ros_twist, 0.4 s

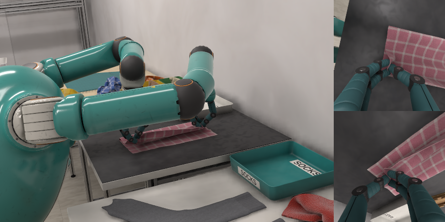R 586 -15 43, 5 25 -97, -84 54 10, 0, tips 0 -9 145, 12 4 147, -12 3 147. L 354 -18 43, -1 24 -97, 98 19 3, 0, tips 0 6 146, 12 -7 148, -12 -3 146. Base. Camera 49 -1191 498, 32 90 -30, 93 -36 -8

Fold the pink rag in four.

right_twist: {linear: {x: 0.001, y: -0.010, z: -0.021}, angular: {x: 0.02, y: 0.01, z: 0.00}}
right_gripper: {position: 0.000}
right_thumb: {thumb_x: 0.000, thumb_y: 0.000, thumb_z: 0.000}
right_index: {index_x: 0.000, index_y: 0.000, index_z: 0.000}
right_middle: {middle_x: 0.000, middle_y: 0.000, middle_z: 0.000}
left_twist: {linear: {x: -0.001, y: -0.012, z: -0.021}, angular: {x: 0.07, y: 0.03, z: -0.05}}
left_gripper: {position: 0.000}
left_thumb: {thumb_x: 0.000, thumb_y: 0.000, thumb_z: 0.000}
left_index: {index_x: 0.000, index_y: 0.000, index_z: 0.000}
left_middle: {middle_x: 0.000, middle_y: 0.000, middle_z: 0.000}
cmd_vel: {linear: {x: 0.000, y: 0.000}, angular: {z: 0.000}}
